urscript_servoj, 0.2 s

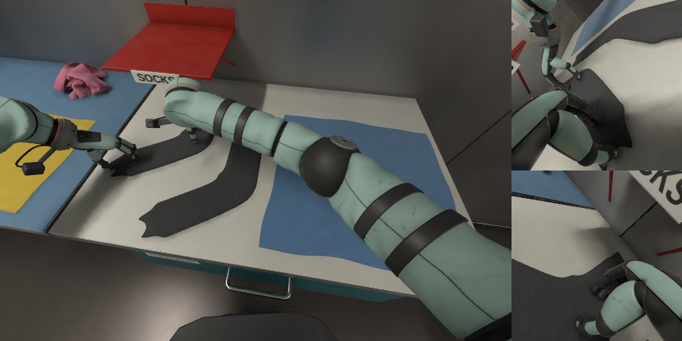R joints 90 2 -58 50 58 -84 90, 631 139 854, 1 8 -100, 100 4 2, 36, tips 13 15 105, 18 64 106, 4 63 105. L joints 50 77 -39 94 128 -67 -32, 533 313 854, 5 -2 -100, -40 91 -4, 36, tips 13 -15 105, 18 -64 106, 3 -63 105. Torso joints 179. Base. Head -3 42. Camera 183 -2 1286, 58 -4 -81, -5 -100 1
servoj([1.5673, 0.0347, -1.0141, 0.8692, 1.0153, -1.4666, 1.5705]) # right
rq_move(141) # right
set_thumb([0.013, 0.015, 0.105]) # right
set_index([0.018, 0.064, 0.106]) # right
set_middle([0.004, 0.063, 0.105]) # right
servoj([0.8649, 1.3476, -0.6846, 1.6373, 2.2330, -1.1727, -0.5555]) # left
rq_move(140) # left
set_thumb([0.013, -0.015, 0.105]) # left
set_index([0.018, -0.064, 0.106]) # left
set_middle([0.003, -0.063, 0.105]) # left
set_torso([0.179])
set_base([0.000, 0.000, 0.0000])
set_head([-0.0531, 0.7342])

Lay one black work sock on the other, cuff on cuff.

servoj([1.5594, 0.0357, -1.0157, 0.8666, 1.0083, -1.4501, 1.5665]) # right
rq_move(150) # right
set_thumb([0.013, 0.018, 0.105]) # right
set_index([0.018, 0.060, 0.106]) # right
set_middle([0.004, 0.061, 0.105]) # right
servoj([0.8627, 1.3413, -0.6868, 1.6349, 2.2267, -1.1688, -0.5572]) # left
rq_move(153) # left
set_thumb([0.013, -0.019, 0.105]) # left
set_index([0.018, -0.060, 0.106]) # left
set_middle([0.003, -0.060, 0.105]) # left
set_base([0.000, 0.000, 0.0004])
set_head([-0.0548, 0.7356])
